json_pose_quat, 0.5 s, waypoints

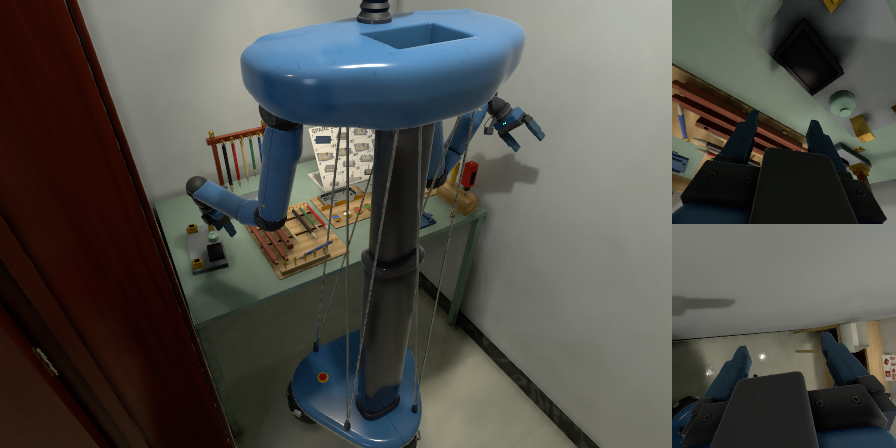R -3 -636 1222, -61 -47 -64, -71 -3 70, 94. L 448 347 911, 5 -28 -96, 91 41 -7, 65. Base. Camera -793 554 1851, 69 -38 -61, -49 -87 -1
{"right": {"position": [-0.003, -0.636, 1.222], "rotation": [0.411, 0.710, -0.563, -0.104], "gripper": 0.094}, "left": {"position": [0.448, 0.347, 0.911], "rotation": [0.095, 0.531, 0.836, -0.105], "gripper": 0.065}, "base": [0.000, 0.000, 0.000]}

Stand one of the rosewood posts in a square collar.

{"left": {"position": [0.453, 0.317, 0.892], "rotation": [0.106, 0.748, 0.641, -0.131]}}
